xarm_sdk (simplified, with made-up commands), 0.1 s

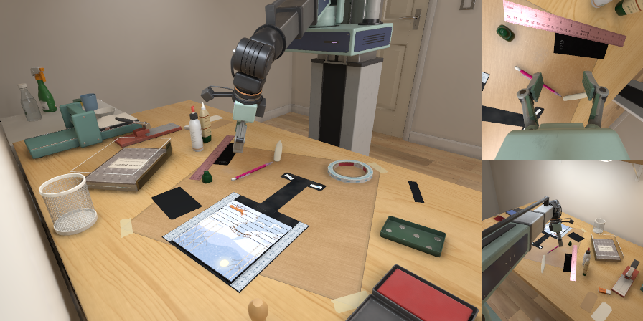R 690 243 83, -7 -38 -92, -68 -66 32, 70. Camera 1151 822 382, -56 -70 -44, -76 64 -5
arm.set_servo_cartesian([689.9, 242.8, 82.7, 160.8, -12.1, -41.4])
arm.set_gripper_position(619)

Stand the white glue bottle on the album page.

arm.set_servo_cartesian([704.7, 220.8, 97.0, 159.4, -27.2, -60.0])
